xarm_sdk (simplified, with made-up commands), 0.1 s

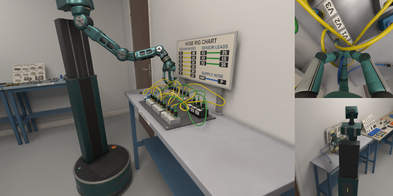R 573 308 996, 3 2 -100, -100 0 -3, 2, tips 0 -10 150, 7 4 149, -9 5 150. Base. Camera 1156 -603 1230, -63 71 -30, 76 65 -6
arm.set_servo_cartesian([573.0, 307.6, 996.3, -178.5, 1.3, -90.0])
arm.set_gripper_position(14)
arm.move_thumb(0.0, -10.3, 150.1)
arm.move_index(6.7, 3.9, 149.4)
arm.move_middle(-9.0, 5.2, 150.0)
base.move(0.0, 0.0, 0.0)

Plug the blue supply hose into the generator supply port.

arm.set_servo_cartesian([572.7, 308.5, 990.2, -179.3, 1.0, -90.1])
arm.set_gripper_position(128)
arm.move_thumb(0.0, 12.6, 135.2)
arm.move_index(-20.3, -11.1, 126.4)
arm.move_middle(20.0, -11.8, 126.0)
